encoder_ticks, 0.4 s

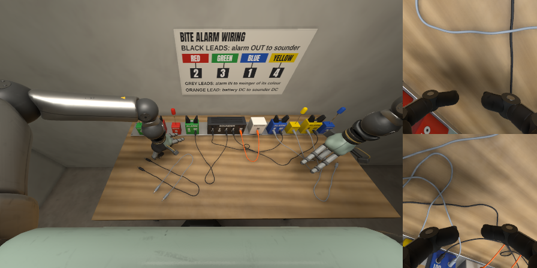R joints 107 88 -111 101 -78 6 -27, 429 -515 126, 10 14 -99, -64 76 5, 24, tips 0 -22 129, 23 102 130, 0 20 130, -23 103 129. L joints 95 38 -112 116 -71 -16 128, 483 179 68, 18 4 -98, -76 64 -11, 24, tips 0 22 129, 23 -103 129, 0 -20 130, -23 -103 129. Torso joints 790. Base. Head 0 52. Camera 130 -2 660, 62 0 -79, 0 -100 0
3263,3046,784,3195,1157,2122,1746,24,0,-22,129,23,102,130,0,20,130,-23,103,129,3128,2478,772,3374,1239,1870,3502,24,0,22,129,23,-103,129,0,-20,130,-23,-103,129,790,0,0,2048,2047,2637

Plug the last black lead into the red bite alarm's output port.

3265,3045,786,3193,1154,2123,1746,24,0,-22,129,23,102,130,0,20,131,-23,103,129,3156,2561,699,3397,1231,1867,3580,24,0,22,129,23,-103,129,0,-20,130,-23,-103,129,788,0,0,2048,2045,2637
